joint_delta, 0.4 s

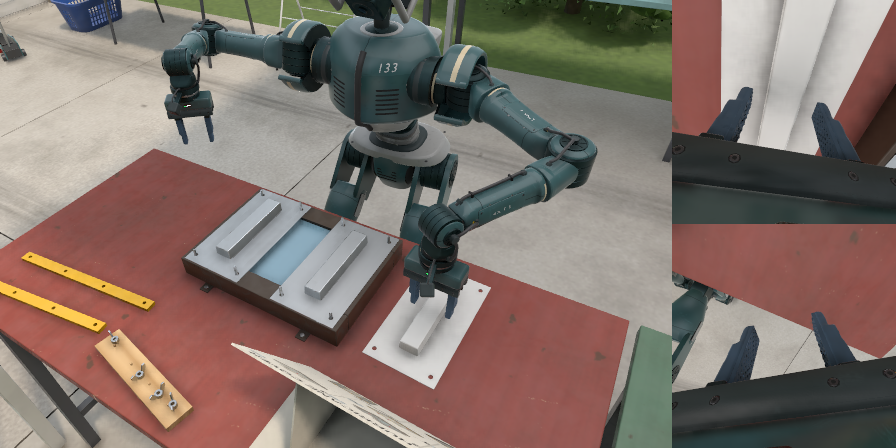R joints 104 92 -91 125 -83 101 -3, 314 -396 144, 0 -1 -100, 59 -81 0, 57. L joints 84 59 -89 94 87 -87 31, 482 333 48, 0 0 -100, -6 -100 0, 64. Torso joints 317. Base. Camera 1119 521 842, -63 -40 -66, -49 87 -5

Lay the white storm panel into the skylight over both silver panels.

L477497494497487524501488
